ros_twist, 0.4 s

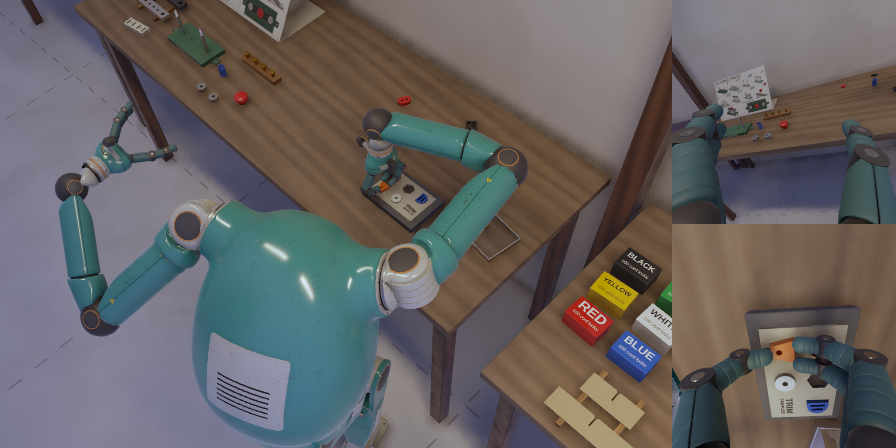R 422 -38 31, 0 0 -100, 92 -40 0, 19, tips 0 -20 130, 12 16 131, -12 16 130. L 262 499 221, 96 -27 -7, -27 -89 -36, 126, tips 0 75 145, 12 -74 147, -12 -74 147. Base. Camera -547 -493 1445, 48 30 -82, 41 -91 -10

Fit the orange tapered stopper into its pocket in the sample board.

right_twist: {linear: {x: -0.002, y: -0.002, z: -0.007}, angular: {x: 0.00, y: 0.00, z: -0.02}}
right_gripper: {position: 0.004}
right_thumb: {thumb_x: 0.000, thumb_y: 0.000, thumb_z: 0.000}
right_index: {index_x: 0.000, index_y: 0.000, index_z: 0.000}
right_middle: {middle_x: 0.000, middle_y: 0.000, middle_z: 0.000}
left_twist: {linear: {x: 0.000, y: 0.000, z: 0.000}, angular: {x: 0.00, y: 0.00, z: 0.00}}
left_gripper: {position: 0.126}
left_thumb: {thumb_x: 0.000, thumb_y: 0.000, thumb_z: 0.000}
left_index: {index_x: 0.000, index_y: 0.000, index_z: 0.000}
left_middle: {middle_x: 0.000, middle_y: 0.000, middle_z: 0.000}
cmd_vel: {linear: {x: 0.000, y: 0.000}, angular: {z: 0.000}}
